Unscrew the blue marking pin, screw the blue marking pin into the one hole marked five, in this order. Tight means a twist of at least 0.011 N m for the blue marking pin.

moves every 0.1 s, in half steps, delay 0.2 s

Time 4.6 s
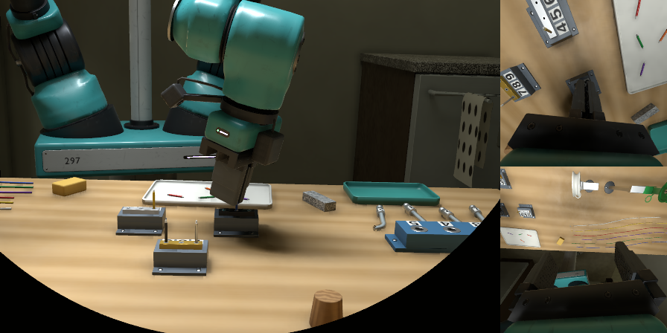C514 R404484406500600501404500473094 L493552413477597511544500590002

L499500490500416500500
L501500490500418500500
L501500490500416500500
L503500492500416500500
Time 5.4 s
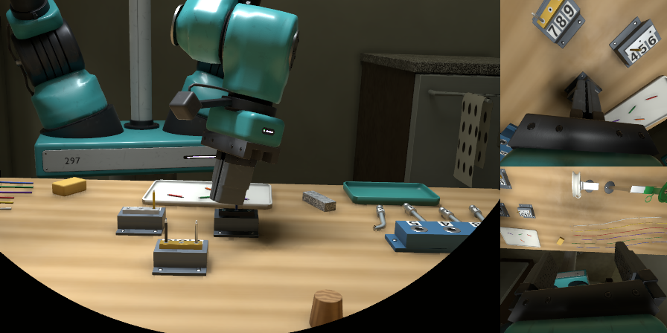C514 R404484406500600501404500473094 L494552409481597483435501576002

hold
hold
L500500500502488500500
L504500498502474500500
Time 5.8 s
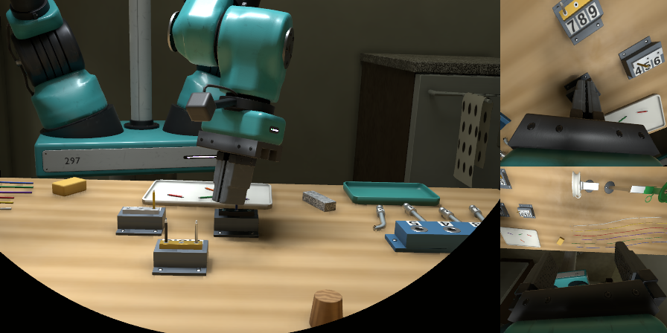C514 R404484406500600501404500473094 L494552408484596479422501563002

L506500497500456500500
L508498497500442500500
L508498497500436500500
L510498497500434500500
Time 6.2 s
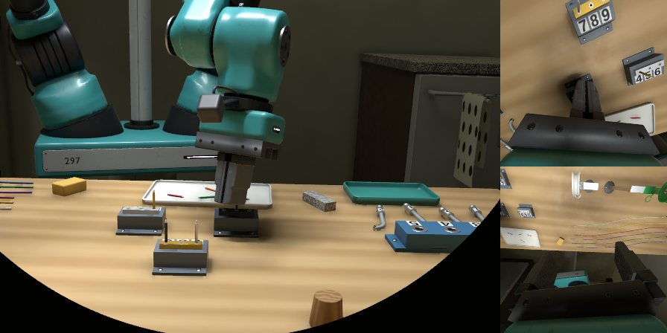C514 R404484406500600501404500473094 L495552407490597476409501541002

L510498499500432500500
L510498501498430500500
L508498501498426500500
L508498503500424500500
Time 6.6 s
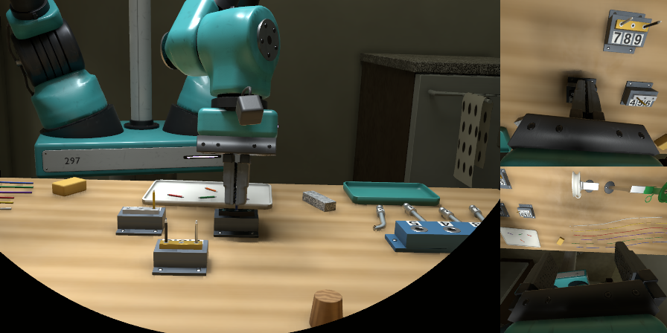C514 R404484406500600501404500473094 L497552407502597475400500492002

L509498505500418500500
L506498503498432502500
L502498504498454502500
L500498502500476500500
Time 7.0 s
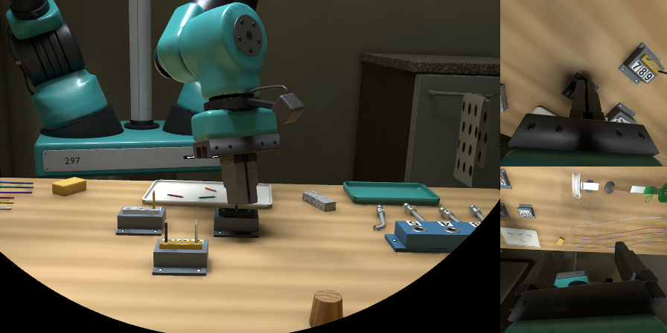C514 R404484406500600501404500473094 L499552408516597480420501439002

L500498500500492500500
hold
hold
L500500502500488500500
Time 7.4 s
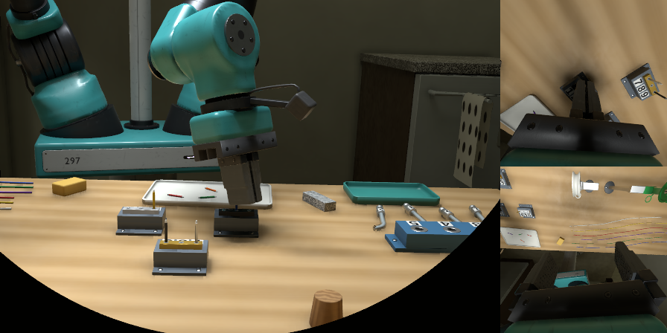C514 R404484406500600501404500473094 L500552408519597483431501428002

L502500504500472502500
L505500508500450502500
L505500510500428500500
L503500512500416500500
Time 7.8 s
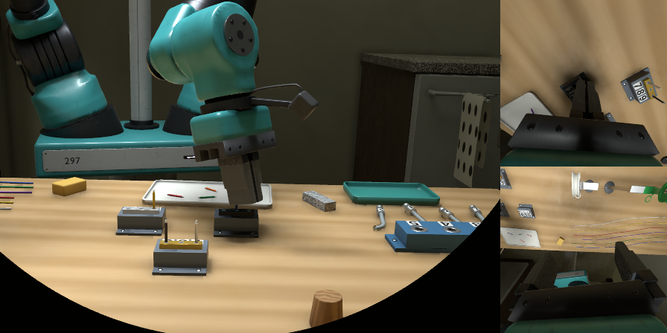C514 R404484406500600501404500473094 L500552409520597484438500421002

L501500512498414500500
L499500512498416500500
L499500512500418500500
L497500512500418500500
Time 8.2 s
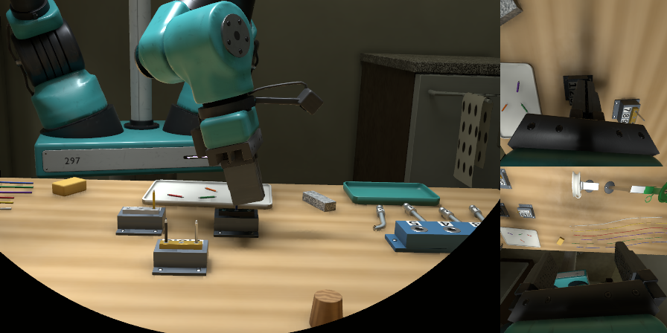C514 R404484406500600501404500473094 L501552411525597498493500400002

L495500511500420500500
L495500509500438500500
L496500504500462500500
L498500502500484500500
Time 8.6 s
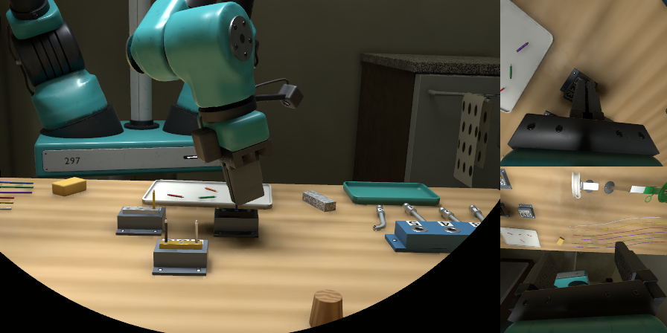C514 R404484406500600500404500473094 L500552413522597513552500414002

L500500500500496500500
L500500500
hold
L500500500500502500510
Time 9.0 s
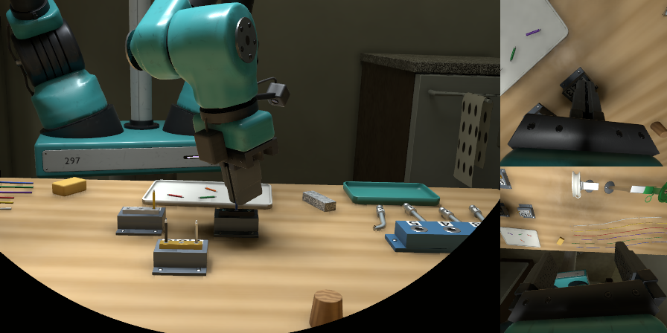C514 R404484406500600501404500473094 L500552414519597517566500425002

L500500500500512500507
L502500498500528500500
L503500494500552500500
L505500491502574500500
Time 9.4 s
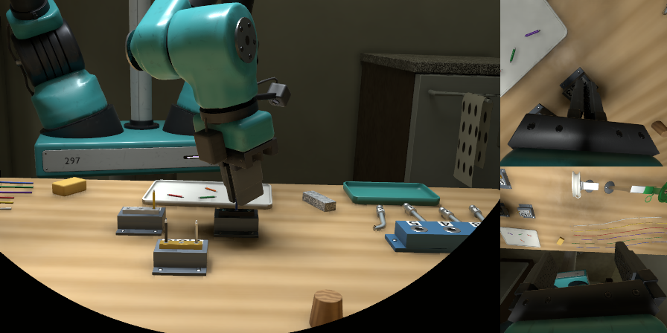C514 R404484406500600501404500473094 L500552414520597516563500423009

L505498489500586500500
L503500488500586500500
L501500488500586500500
L499500488500586500500
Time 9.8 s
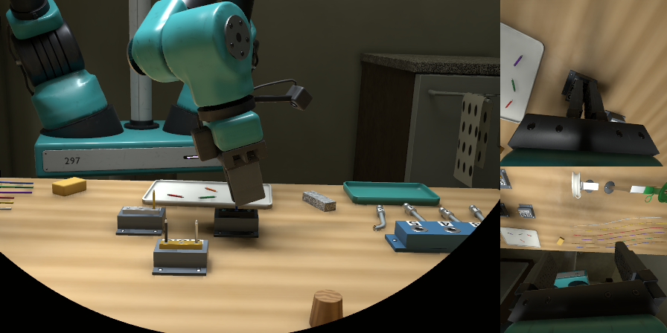C514 R404484406500600501404500473094 L501552412525597505518500402008

L497500488500586500500
L495500488500586500500
L493498491500586500500
L493500493500586500500
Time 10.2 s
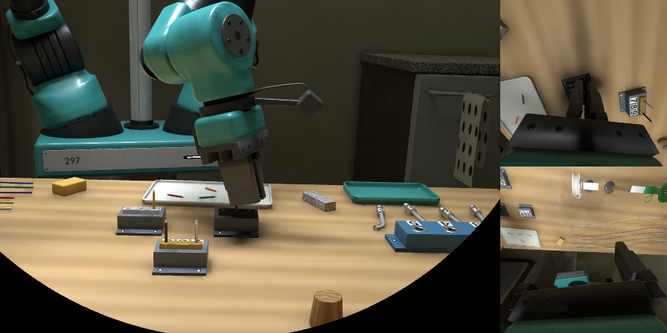C514 R404484406500600501404500473094 L500552409522597487447500415008

L491500493500584500500
L491500495500582500500
L490500497500578500500
L490500499500572500500
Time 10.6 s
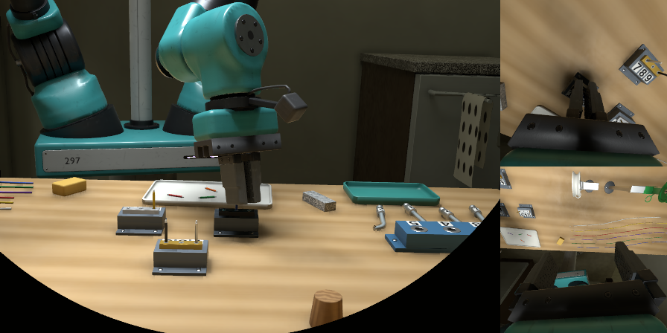C514 R404484406500600501404500473094 L499552408511597477410500456008

L490500499502568500500
L490500501502568500500
L490500503500566500500
L492500503500566500500
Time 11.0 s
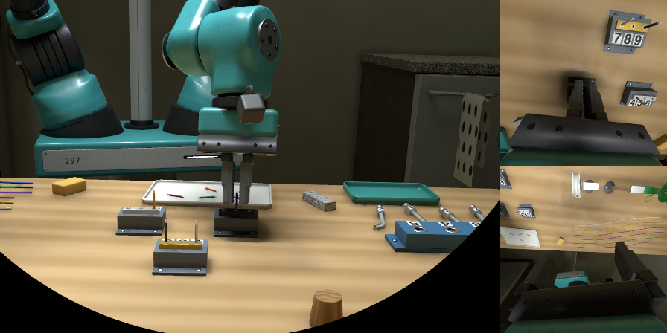C514 R404484406500600501404500473094 L496552407495597475402500517008

L492500503502568500500
L493502507502572500500
L493500509500576500500
L493500509500580500500
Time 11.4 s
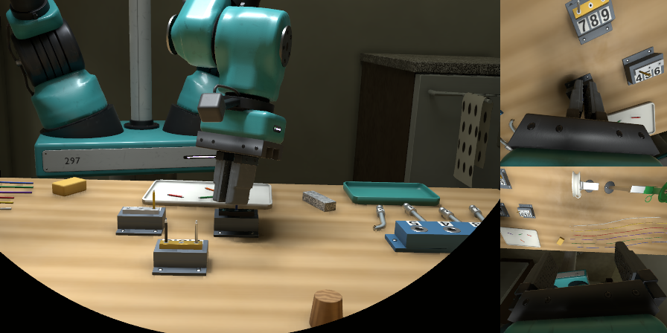C514 R404484406500600501404500473094 L494552408484597480422500563008

L493500509502582500500
L495500511502584500500
L497500510500588500500
L499500512500588500500
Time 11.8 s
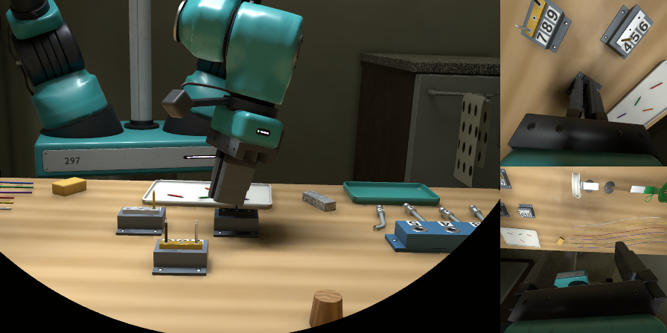C514 R404484406500600500404500473094 L493552410475597493472500596008

L501502512502588500500
L503500510500580500500
L503500506500558500500
L502500504500534500500
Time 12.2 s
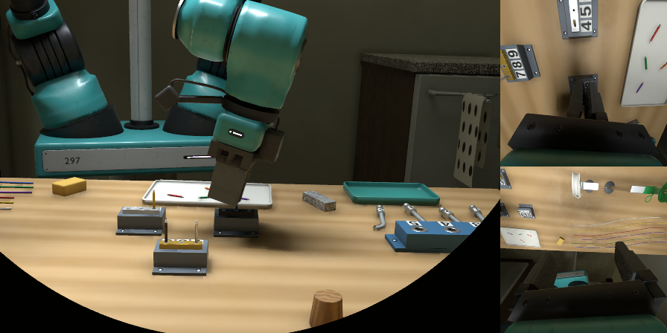C514 R404484406500600501404500473094 L493552413476597510536500593008

L500500502500518500500
hold
hold
hold
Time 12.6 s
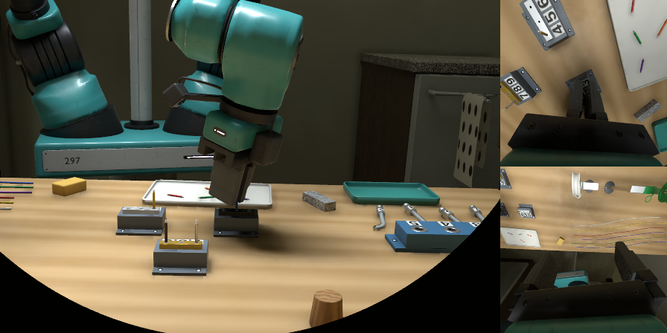C514 R404484406500600501404500473094 L493552413479597515557500582008

L500500500500486500492
L500500498500470500500
L499500494500448500500
L499500490500426500500
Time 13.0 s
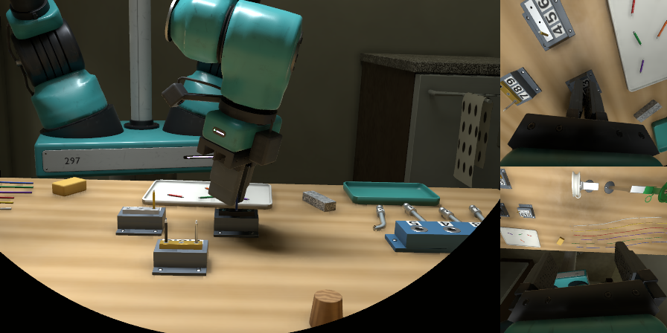C514 R404484406500600501404500473094 L493552413478597513551500586003

L499500488500414500500
L501500488500414500500
L503500488500414500500
L507500489500412500500
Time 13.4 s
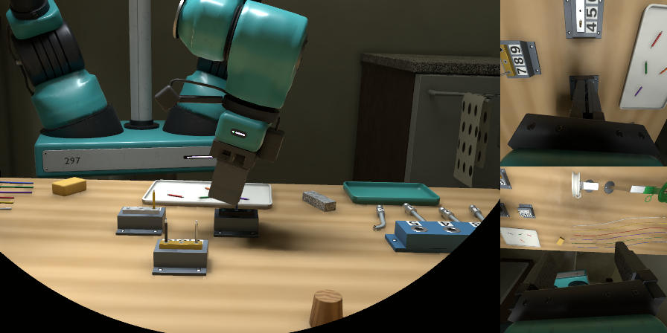C514 R404484406500600501404500473094 L492552411474597500499500600002

L507500489500414498500
L509500491500420498500
L509500493500424500500
L510500495500428500500
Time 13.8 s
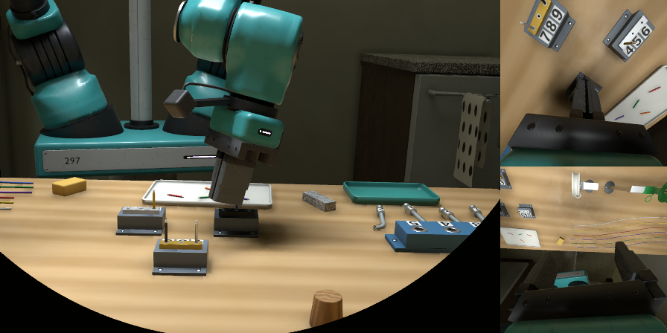C514 R404484406500600501404500473094 L493552409480597484439500579002

L512500495500430500500
L512500497500432500500
L512500499500434500500
L512500501500434498500
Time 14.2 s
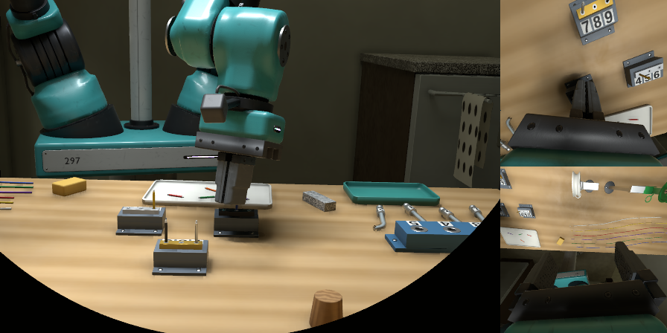C514 R404484406500600501404500473094 L495552407489597477409500543002

L512500501500432500500
L512500503500428500500
L513500505500424500500
L513500507500420498500
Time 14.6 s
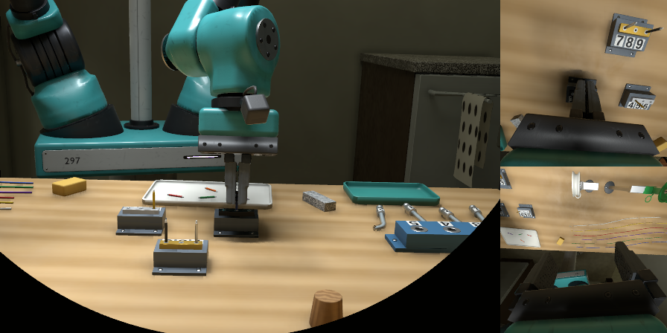C514 R404484406500600501404500473094 L497552407503597474401499486002

L511500509500416498500
L511500509500414500500
L509500511500414500500
L507500511500416500500
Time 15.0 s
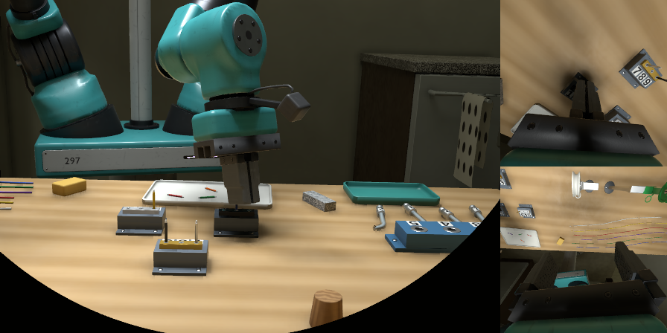C514 R404484406500600501404500473094 L500552408518596480428499431002

L505500514500414500500
L503500514500414500500
L501500514502414500500
L499500514502416500500
